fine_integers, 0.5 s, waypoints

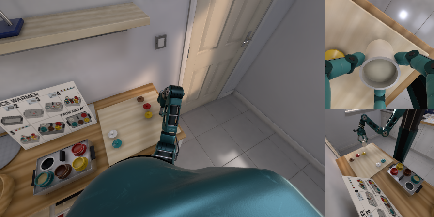R 467 -240 980, 0 -1 -100, -100 -5 0, 49, tips 0 -33 152, 29 17 152, -27 16 151. Base. Camera 95 -33 1606, 52 -26 -82, -45 -89 0
46736,-24019,97957,22744,-21653,93,4879,0,-3326,15182,2885,1666,15189,-2730,1576,15141,0,0,0

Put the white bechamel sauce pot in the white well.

47069,-6116,101444,26710,-16486,20,3410,0,-566,14021,-457,-301,13321,482,-273,13306,-1,0,6
